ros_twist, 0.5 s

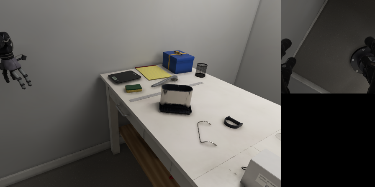R 757 -177 975, 11 -4 -99, -81 -59 -7, 119, tips 18 -67 147, 18 67 147, -18 67 147, -18 -67 147. Camera -348 -359 1394, 77 -43 -48, -48 -88 2

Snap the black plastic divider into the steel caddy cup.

twist: {linear: {x: 0.021, y: -0.240, z: 0.014}, angular: {x: -0.11, y: -0.24, z: -0.13}}
gripper: {position: 0.086}
thumb: {thumb_x: 0.000, thumb_y: 0.016, thumb_z: 0.000}
index: {index_x: 0.000, index_y: -0.034, index_z: 0.000}
middle: {middle_x: 0.000, middle_y: -0.034, middle_z: 0.000}
ring: {ring_x: 0.000, ring_y: 0.034, ring_z: 0.000}
